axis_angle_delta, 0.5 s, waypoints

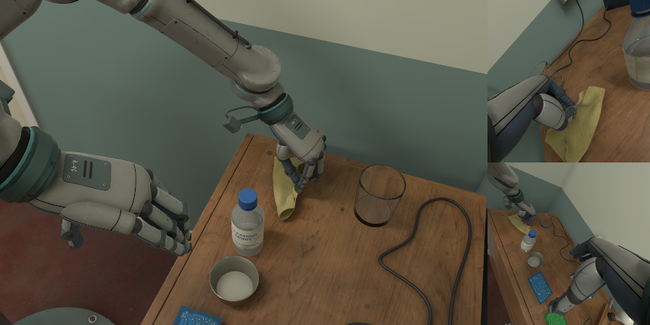R 499 0 291, 0 0 -100, 91 41 0, 93, tips 15 -10 122, 21 103 119, 4 105 123, -13 105 119, -28 101 98. L 638 333 41, 2 -1 -100, -95 30 -2, 0, tips 17 -46 119, 22 -59 122, 5 -57 123, -13 -53 120, -27 -56 107. Camera 694 -234 709, -18 64 -74, 96 27 -1

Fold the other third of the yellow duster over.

right position: 0.0 0.0 0.0
left position: -2.5 -2.1 -1.3; rotation: 0.02 0.02 1.00 15.4; thumb: 0.0 -0.9 -0.4; index: -0.1 1.0 -0.3; middle: -0.1 0.4 -0.2; ring: 0.0 0.0 0.0; little: 0.0 0.0 0.0
